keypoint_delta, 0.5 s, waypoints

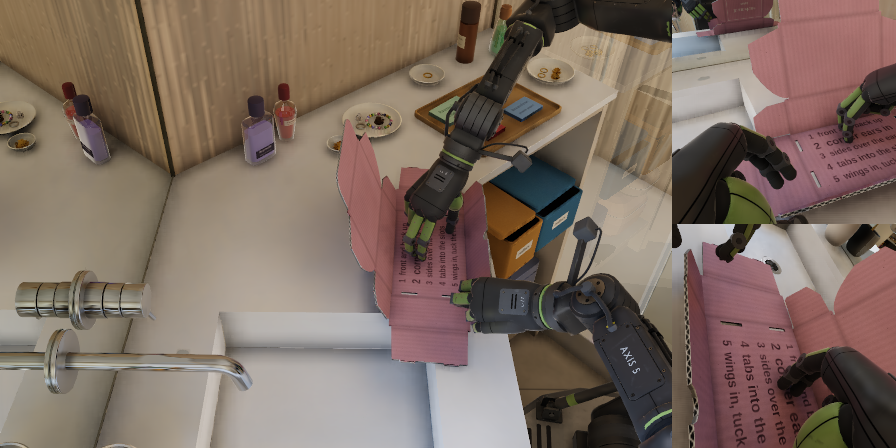R 167 848 871, 0 100 0, -70 0 -71, 70, tips 15 4 124, 23 88 125, 6 90 125, -10 40 66, -22 39 59. L 221 806 698, -2 82 57, 99 10 -9, 31, tips 15 -24 125, 23 -70 125, 6 -70 125, -10 -40 66, -21 -39 60. Base. Camera 1715, 0 68 73, 100 0 0

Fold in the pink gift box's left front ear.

R501513500507497507500502502t500500499i501501500m500506502r500500500l501500500 L498510502503500499495499500t500500500i500501500m500501500r500500499l500500501 B500500500
